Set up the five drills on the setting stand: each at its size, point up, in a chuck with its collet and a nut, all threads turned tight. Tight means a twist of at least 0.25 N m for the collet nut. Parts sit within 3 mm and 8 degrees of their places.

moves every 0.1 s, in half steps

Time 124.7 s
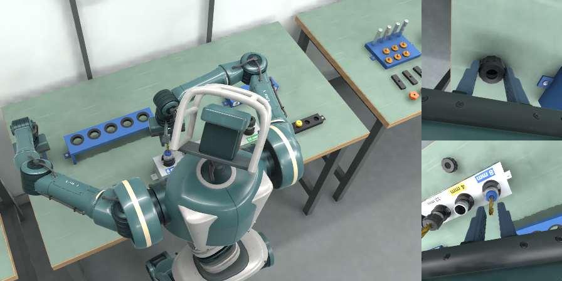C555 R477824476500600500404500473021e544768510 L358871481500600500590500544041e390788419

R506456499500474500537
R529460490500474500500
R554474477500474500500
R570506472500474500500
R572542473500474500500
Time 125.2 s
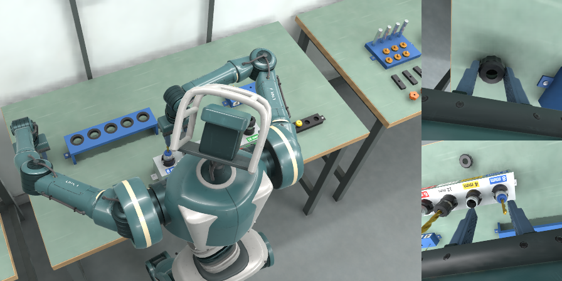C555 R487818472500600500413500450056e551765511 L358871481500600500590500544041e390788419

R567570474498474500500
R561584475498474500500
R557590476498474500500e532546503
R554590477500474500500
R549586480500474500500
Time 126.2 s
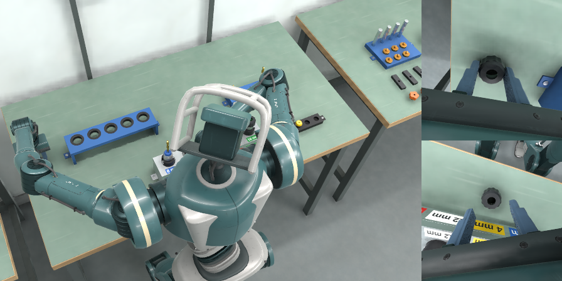C555 R508858464500600500444500417058e564788512 L358871481500600500590500544041e390788419

R500524500
hold
hold
hold
R498520502
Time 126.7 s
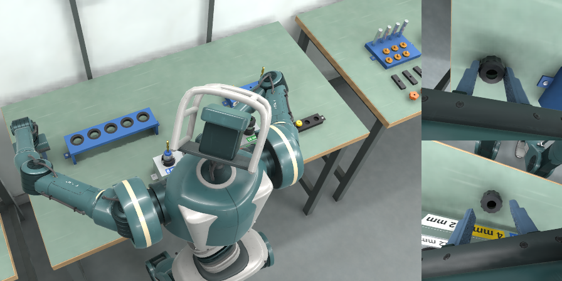C555 R508862464500600500445500417058e564790511 L358871481500600500590500544041e390788419

R497540503
R500544502
R500534500500500500474
R500520500
R500508500
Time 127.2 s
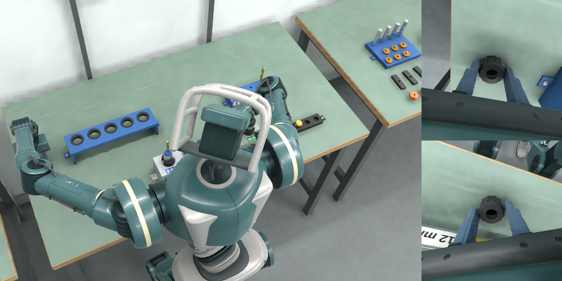C555 R508870464500600500444500417042e563795510 L358871481500600500590500544041e390788419

R500504500
hold
hold
R500490500 L500490500
R500478500 L504476499
R500462500 L525456499500492500500
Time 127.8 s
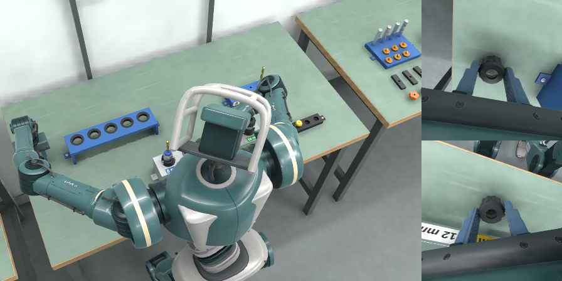C555 R508868464500600500444500417041e564794511 L359867481500600500589500545041e389787418

R500450500 L551440499500482500500e481450467
R500442502 L570430497500476500500e481440465
R500436502 L579428495500476500500
R501424504 L583434496500476500500
R504414509500502500500 L587442497498476500500
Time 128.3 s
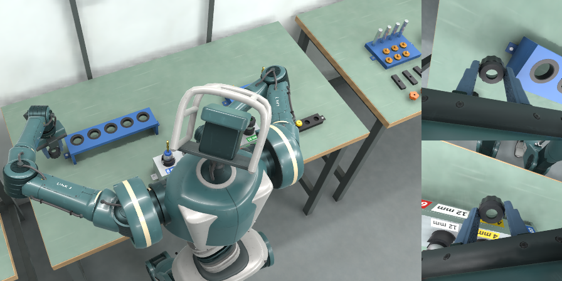C555 R508850465500600500444500417041e565784512 L378850480499600501578500563041e385773409

R509404516 L595450496498476500500
R513402523e535430498 L599458495500476498500e500486498
R519404535 L601462496500476498500e503476503
R525408544 L601462496500476500500
R530410552 L603462498500478500500
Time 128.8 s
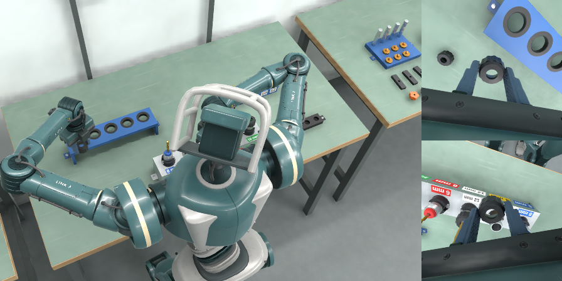C555 R513824473500600500444499417041e577768511 L405839479499600501562500578041e385766408

R531412554 L601464496500478500500
R532414558502500498500 L601464496498476498500
R535424563 L601464496500476498500
R543460573 L601464498500476500500e524468540
R548500580 L601462496500476500500
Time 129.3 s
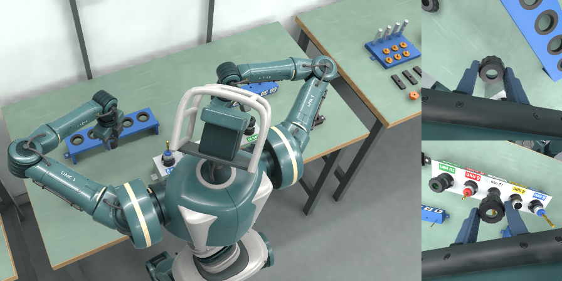C555 R524807490500600500444500417041e595763504 L432829478499600501544500590041e390760417

R548540578 L601462496500476500500
R541566566 L601464496500476500500
R528570547502498498500e533526483 L599464495498476500500
R518560529 L599464497500476498500
R509536514 L601466496500476498500
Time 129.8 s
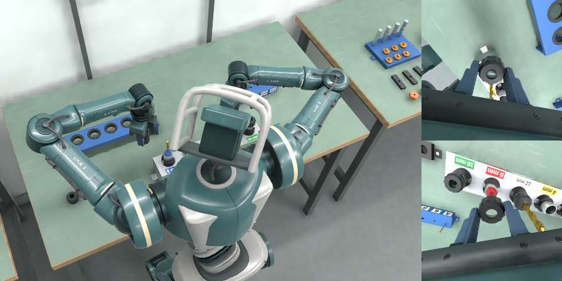C555 R532821504501600500445500416041e606770498 L459820477499600501523499597041e400752430

L599470495500476498500
L584484498500478500500e556472543
L564500498500478500500
L535506498
L510502500500496498500
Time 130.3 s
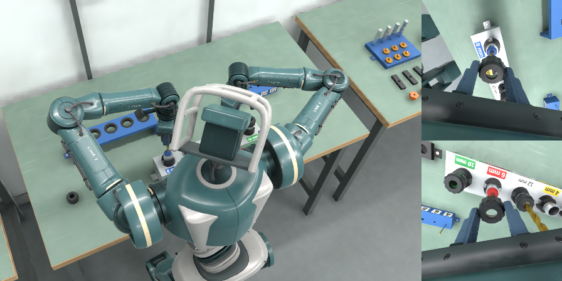C555 R532822504500600501445501417041e607771498 L477818476499600500506500600041e413746441

hold
hold
R500504498 L502506498500500498500
R501510496500500502500 L502514498
R501520496 L500526498
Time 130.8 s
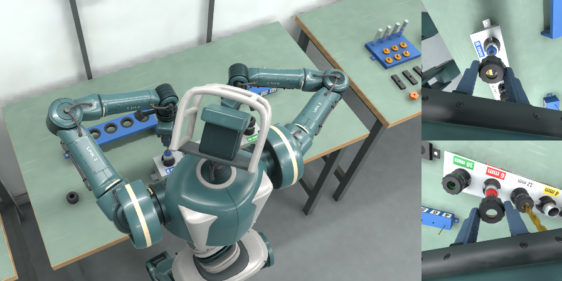C555 R532824503500600500445500417041e607772498 L477820476500600501506499600041e413747441

R500530498 L500538500
R500542500 L500554500
R500550498 L500564500
R500554498 L500554498
R500550498 L500534498
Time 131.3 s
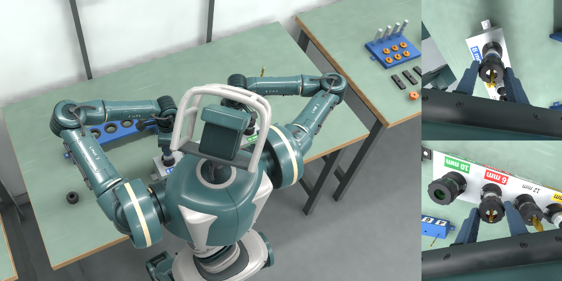C555 R532836503500600500445500417041e607776498 L477833476500600501506499600041e413754444

R500534500 L500514500
R500518500
hold
hold
R500504498500544500500 L500500502
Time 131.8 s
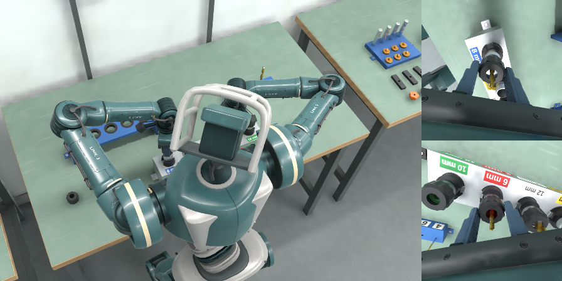C555 R532840504500600500442500419041e607777498 L477835476500600501506499600041e413755444

R500504498500588500500 L501502504498500500500
R500504498500604500500e502498500 L502518502
R500504498500606500500 L500532500
R500504498498606500500 L498532500
R500504498498600500500 L500520500
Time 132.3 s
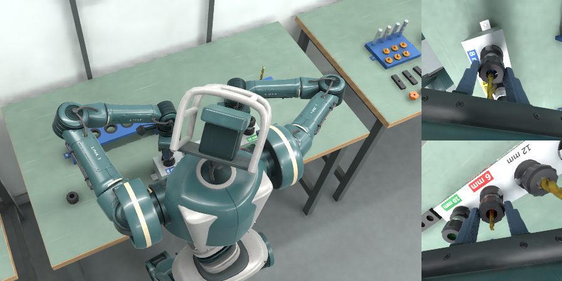C555 R532840504500600500400500499041e607778498 L477840477500600500506500600041e414758446

R500504498500564500500
R500504498500524500500
hold
hold
R500504498498544500500 L500504500500544500500
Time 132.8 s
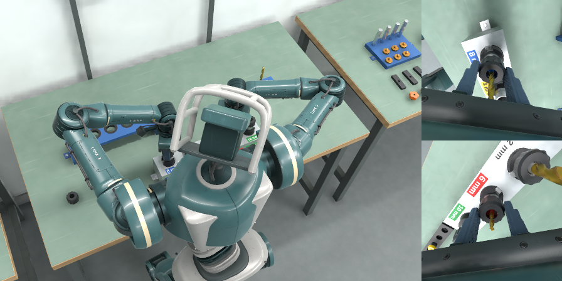C555 R532840504500600501402499522041e607778498 L477840477500600500509500600041e414758446

R500504498498588502500e498498500 L500504500500588500500
R500504498500606502500 L500504500500608500500
R500504498498606500500 L500504500500610500500
R498504498498606500500 L502504500500610500500e500506502
R498504498500606502500 L502504502500610500500
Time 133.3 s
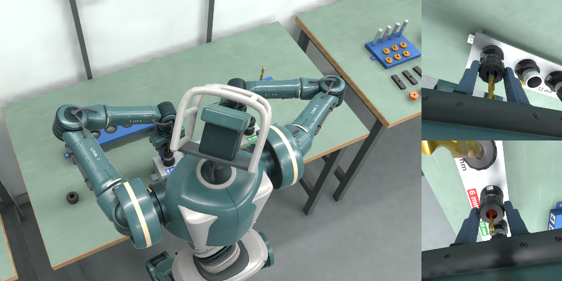C555 R532840504500600501461499592041e607778498 L476841476500600500588500548041e413761446

R498504498500606502500 L502504502500610498500
R500504498498608502500 L502504502502610498500
R500504498498608502500e498500500 L502504502502610498500
R500504498500608502500 L502504502500610498500
R500504500498606500500 L502504502500610498500e498504500
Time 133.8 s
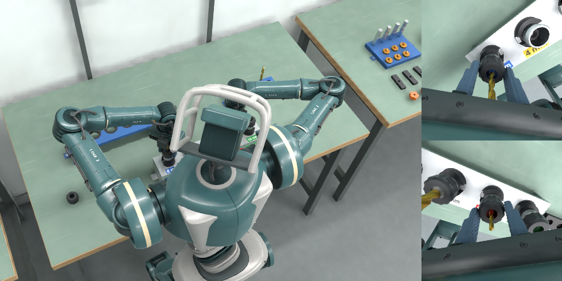C555 R532840503499600501555499583041e607779498 L476841477500600500588500452041e412763446

R500504500498606502500 L502504500500610498500
R500504500498608502500 L502504500500610498500
R500504500498608502500e498502500 L502504500500610498500
R500504498500606500500 L502504500500610498500
R500504498500606502500 L502504500500610498500
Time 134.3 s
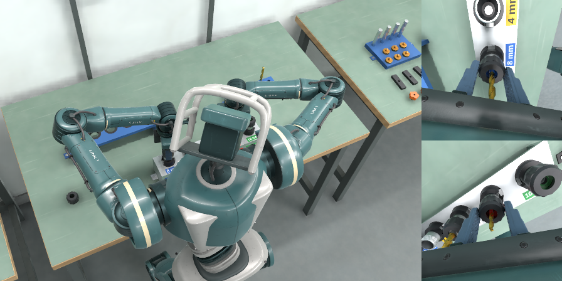C555 R532840503500600501600500502041e607780498 L476841477499600500507500400041e412764446

R500504500498608502500 L502504500500610498500
R500504500498608502500e500498500 L502504500500610498500e498504500
R500504500500608502500 L502504500500610498500
R500504500500606502500 L502504498500610498500
R500504500500606502500 L502504498500610498500
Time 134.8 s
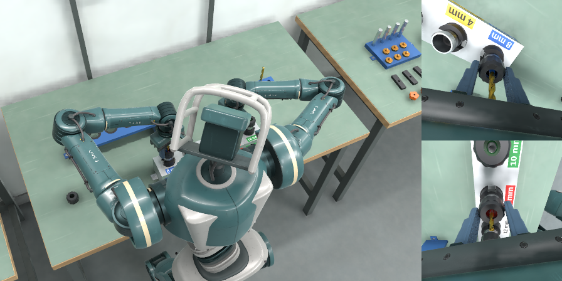C555 R532840503500600501557501418041e607780498 L477841477500600500419500441041e411766446

R500504500500600502500 L502504498500610498500
R500504500500564502500 L502504500500610498500
R500504500500526500511 L500504500500610498500e502502500
R500504500500506500500e498494502 L500504500500608498500
L500504500500608498500
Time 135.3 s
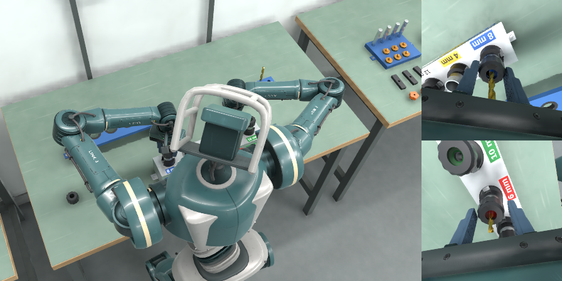C555 R532840503500600501522501402052e607781498 L477841477500600500407500536041e411766446

L500504500500610498500
R500500500500492500500 L500504500500602500500
R500500500500454500500 L500504500500566500500
R500500500500412500500 L500504500500526498511
R500500500500392500500
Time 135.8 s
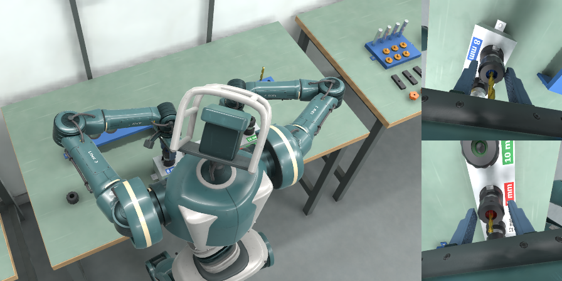C555 R532840503500600500561501421052e607780498 L477841477500600500443500582050e411768446

R500500500500396500500
R500500500500434500500
R502500500500474500500
hold
R500500500
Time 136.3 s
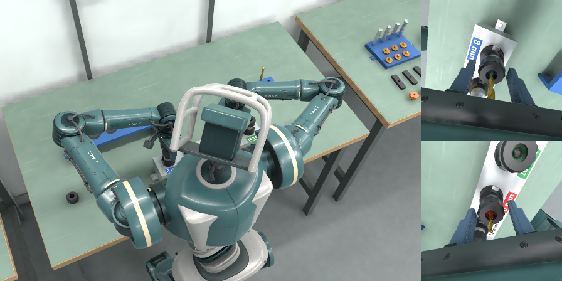C555 R532840503499600500587501451052e607781497 L477841477500600500443500582052e411768446

R498500500500494500500 L500500500500492500500
R500500500500456500500e498492502 L500500500500454500500
R500500500502412500500 L500500500498412500500
R500500500502392500500 L500498500498392500500e502492500
R500500500500388500500 L500498500498388502500
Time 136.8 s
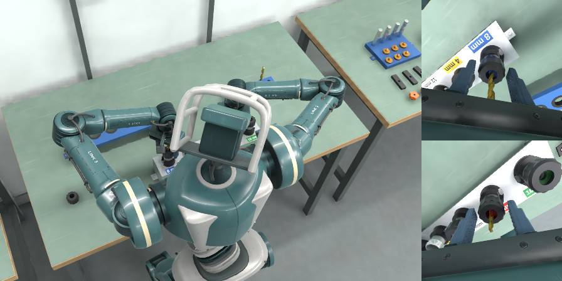C555 R532840503499600501599501512052e607779498 L477841477501600500405500531052e411767446

R500500500500388500500 L500500500500388502500
R500500500500388500500 L500500500500388500500
R500500500502388498500 L500500500500388500500e502492500
R500500500502388500500 L500500500500388500500
R500500500500386500500 L500500500500386500500
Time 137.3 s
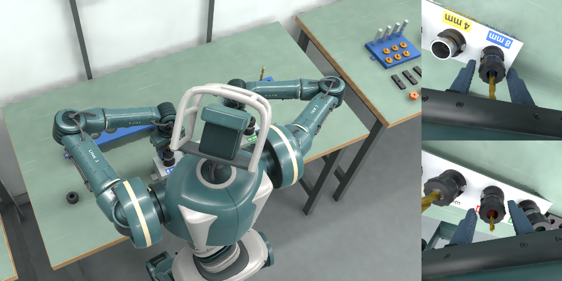C555 R532840503499600501540500592052e607779498 L477841477500600500425500434052e412766446

R500500500500386500500e498492502 L500500500500386500500
R500500500500388500500 L500498500498388500500e498490498
R500500500500388500500 L500498500498388500500
R500500500500388500500 L500498500500388500500
R500500500502388500500 L500500500500388500500
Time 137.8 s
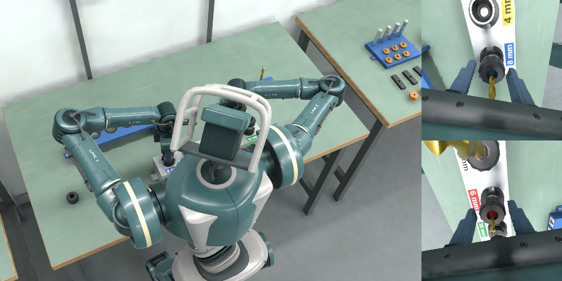C555 R532840503499600500441499580052e607778498 L477841477500600500519500402052e412764446

R500500500502388500500 L500500500500388500500
R500500500500388498500 L500500500500388500500
R500500500500388498500 L500500500500388500500e504488501
R500500500500386500500 L498500500498386500500
R502500500500386500500 L500500498498386500500
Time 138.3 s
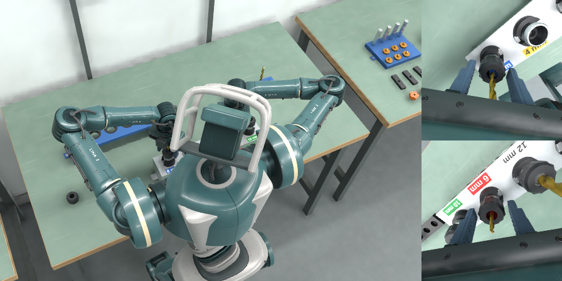C555 R532840503499600500401499489052e607778498 L476841477501600500595500467052e412762446

R502500500500388500500e500494500 L500500500500388500500
R500500500500388500500 L500498500500388502500
R500498500502388500500 L500498500498388502500e506486501
R500500500502388500500 L500500500498388500500
R500500500500396498500 L500500500500388500500
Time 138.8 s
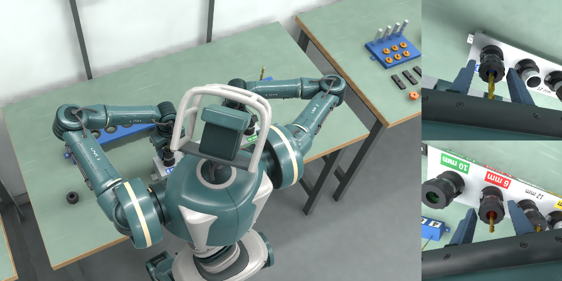C555 R532840503499600501458500409052e607778498 L477841477500600500576500565052e413760446

R498500500500434498500 L500500500500388500500
R500500500500474500500 L500498500500388500500e508488502
R500500500 L500498500500388500500
L500500500498394500500
L500502500498432500500
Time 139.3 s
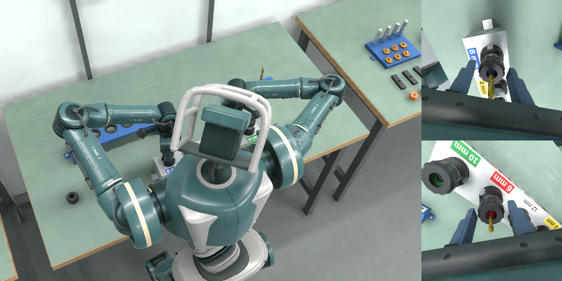C555 R532840503500600500478500403052e607778498 L477840477501600500488500599052e414758446

L500500500
hold
R500500500500500500480 L500500500500500500480
L500500500
hold
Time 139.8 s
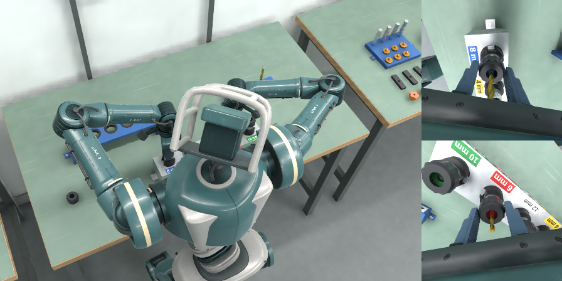C555 R532840503500600501478500403042e607778498 L477840477500600500484500599042e414758446

hold
hold
hold
R500500498500546500500 L500500500500548500500
R500500498500594500500e500496500 L500500500500594500500e498502500
R500500498500612500500 L500500500500610500500
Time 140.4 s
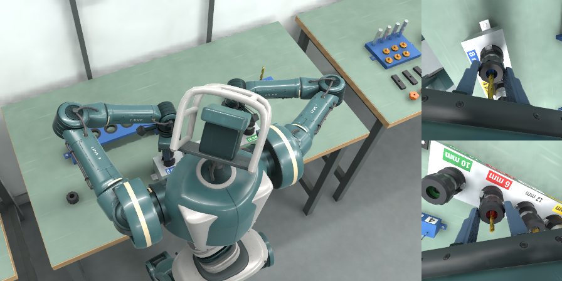C555 R532840503500600501447501415041e607777498 L477840477500600500517500599041e414758446

R500500498498612500500 L500500500502612500500
R500500498498612500500 L500500500502612500500
R500500498498614500500 L500500500500612500500
R500500498500614500500e502498500 L500500500500614498500
R500500498500612502500 L500500500502614498500
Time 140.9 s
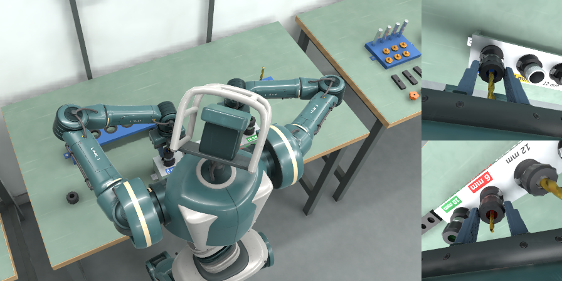C555 R532840503500600501400500503041e607778498 L477840477500600500594500535041e413761446

R500500498500612502500 L500500500502612498500
R500500498498612502500 L500500500500612500500
R500500498498612500500e500498500 L500500500500612500500e498502500
R500500498498614500500 L500500500500614498500
R500500498500614502500 L500500500500614498500
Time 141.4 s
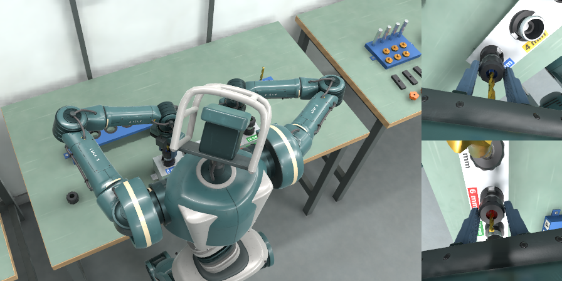C555 R532840503500600501452499588041e607778498 L477840477500600500578500437041e412763446

R500500498500612502500 L500500500500612498500
R500500498498612502500e498500500 L500500500500612498500
R500500500498614500500 L500500500500612498500
R500500498498614500500 L500500500500612498500e502500500
R500500498500612502500 L500500500500614500500
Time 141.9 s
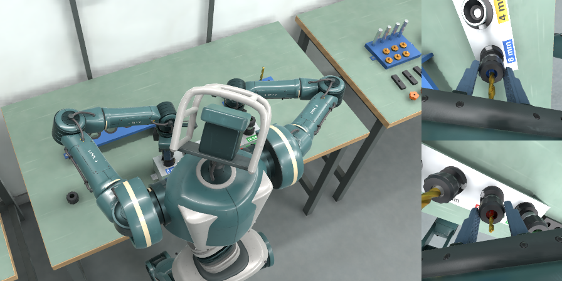C555 R532840503500600500552500586041e607779498 L477840477500600500486500401041e412765446

R500500498500612502500 L500500500502614500500
R500500498500612500500e502498500 L500500500500612500500
R500500498498612500500 L500500500500612498500
R500500500498614502500 L500500500500612498500
R500500498498614502500 L500500500500612500500
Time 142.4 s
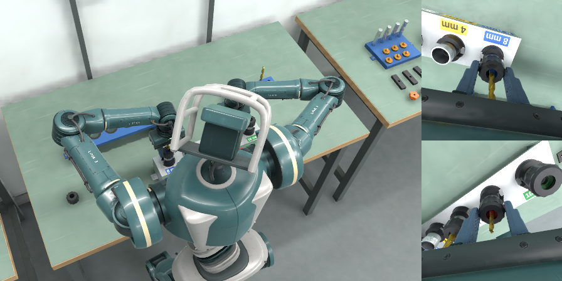C555 R532840503499600501600501499041e607780498 L477841477501600500407501463041e411767445

R500500498500612500500 L500500500500614500500e503502503
R500500498500612500500 L500500500500614500500
R500500500498612500500 L500500500500612500500
R500500500498612500500e500496502 L500500500500612500500
R500500498500606500500 L500500500500606500500
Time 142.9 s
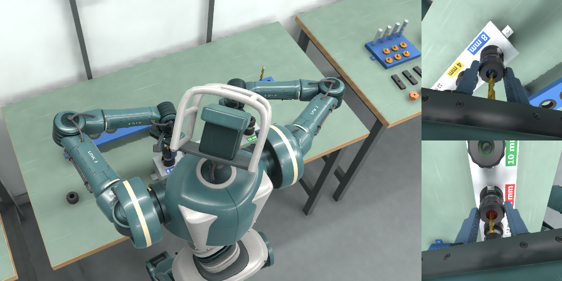C555 R532840503500600500550500413041e607780498 L477841477500600500421500561041e411768446

R500500498500568500500 L500500500500566500500
R500500500500526500511 L500500500500524500511
hold
hold
L500500500500500500500
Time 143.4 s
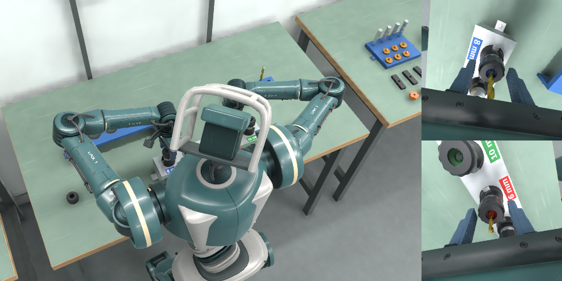C555 R532840503500600501522501402052e607780498 L477841477500600500442500582052e411768446

R500500500
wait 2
R500500500500452500500 L500500500500454500500e502494500
R500500500500406500500 L500500500500408500500
R500500500500390500500 L500500500500390500500
R500500500500388500500 L500500500500388500500e502494500
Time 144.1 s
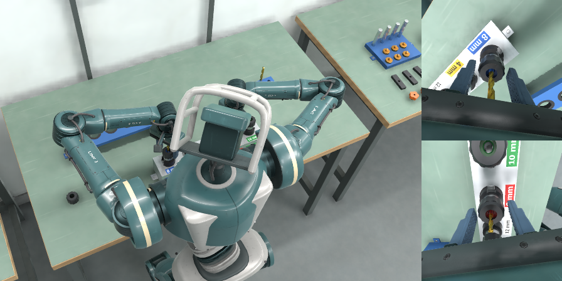C555 R532840503500600501569501427052e607780498 L477841477500600500409500541052e411767446

R500500500500388500500 L500500498498386500500
R500500500500388500500 L500500498498386500500
R500500500500388500500e502492500 L500500500500388500500
R500500500502388500500 L500500502500388500500
R500500500502388500500 L500500500500388500500e504490501
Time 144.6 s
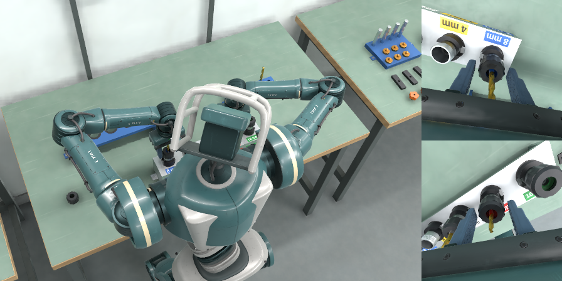C555 R532840503499600501597501522052e607779498 L477841477500600500419500442052e411766446

R500500500500386500500 L500500500500388500500
R500500500500386500500 L500500500500388500500
R500500500500388500500 L500500500498388500500
R500500500502388498500 L500500500498386500500
R500500500502388500500e498492502 L500500500500386500500e504490501
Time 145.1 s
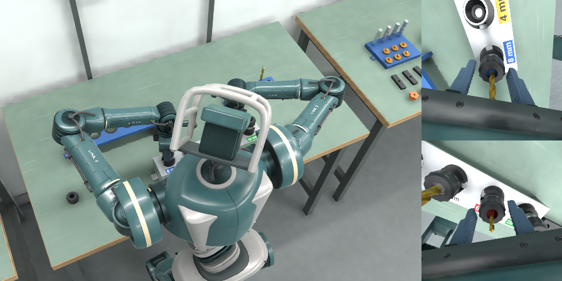C555 R532840503500600501530500596052e607779498 L477841477501600500509500400052e411765446

R500500500500388500500 L500500500500388500500
R502500500500388500500 L500500500500388500500
R500500500500388500500 L500500500498388502500
R500500500500388500500 L500500500498388502500e504488501
R500500500500386498500 L500500500500388500500
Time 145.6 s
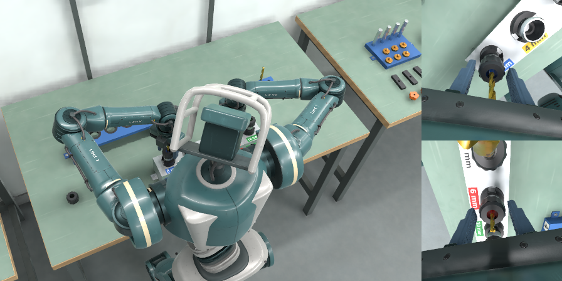C555 R532840503499600500433499574052e607779498 L477841477500600500591500457052e412763446

R500500500500386498500e497492503 L500500500500388500500
R500500500500388500500 L500500500500388500500
R500500500500388500500 L500500500500388502500
R500500500500388500500 L500500500500388502500
R500500500500388500500 L500500500500386500500
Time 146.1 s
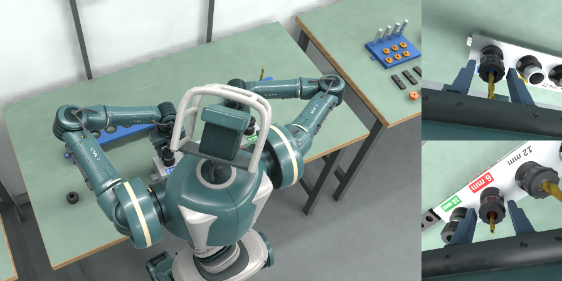C555 R532840503500600500402500479052e607778498 L477841477500600501583500556052e413761446

R500500500500388500500 L500500500498386500500e502484498
R500500500502388500500e500492500 L500500500498388500500
R500500500502388500500 L500498500500388500500
R500500500500394500500 L500500498500396500500
R500500500500432500500 L500500500500434500500
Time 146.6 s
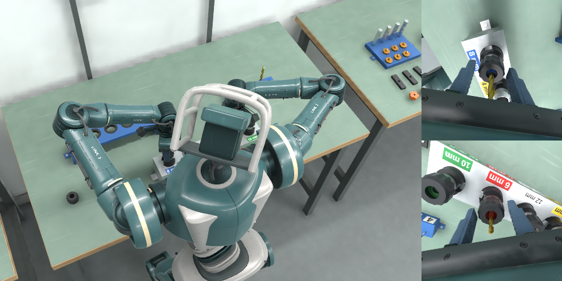C555 R532840503499600501467500406052e607777498 L477841477500600500495500600052e414758446

L500500500
L500500500500496500500
R500500500500500500480 L500500500500500500480
hold
hold
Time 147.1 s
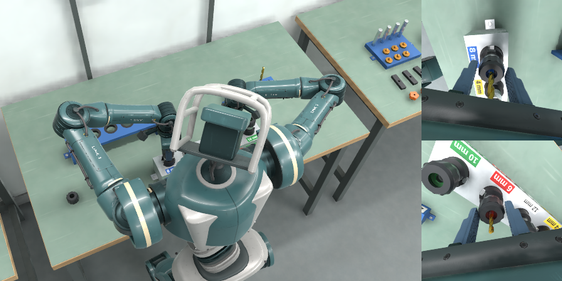C555 R532840503499600501477501403042e607777498 L477841477500600501484499599042e414757446

hold
hold
hold
R500500498500546500500 L500500500500546500500
R500500498498594500500 L500500500500592500500
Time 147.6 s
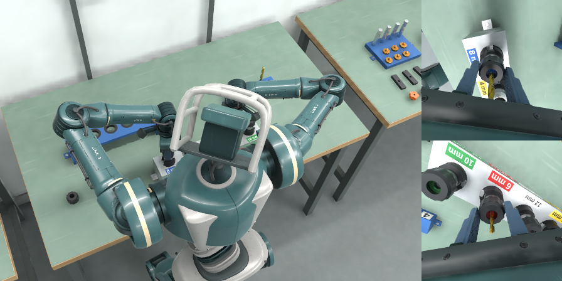C555 R532840503499600501456500410041e607777498 L477841477500600500507500600041e414758446

R500500500498612500500e495498503 L500500500500610500500
R500500498498612500500 L500500500500612500500
R500500500500612500500 L500500500500614500500
R500500500500612500500 L500500500500614500500e500506502
R500500500498614502500 L500500500500612500500
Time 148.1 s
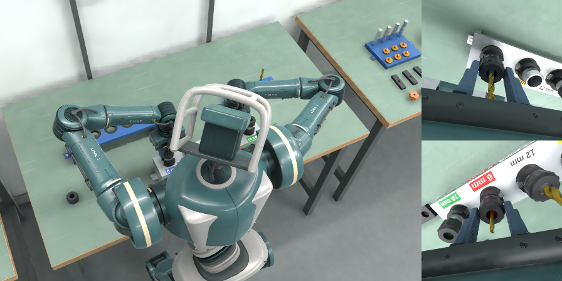C555 R532840503500600501400500492041e607778498 L477841477500600500589500545041e413761446

R500500500498614502500 L500500500500612498500
R500500498500612500500 L500500500500612498500
R500500498500612500500e500500500 L500500500502612498500
R500500498500612500500 L500500500502614500500
R500500498498614502500 L500500500500614500500
